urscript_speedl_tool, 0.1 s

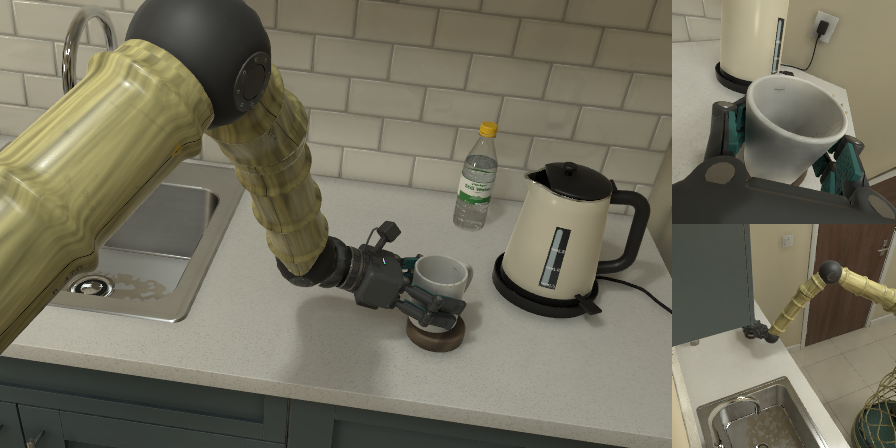R 220 663 863, 93 34 14, 15 0 -99, 76. Camera 736, 4 53 84, 100 -8 0

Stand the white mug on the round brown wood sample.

speedl(in_tool([0.006, 0.007, 0.007, 0.00, 0.00, 0.00]), a=5)
rq_move(0)
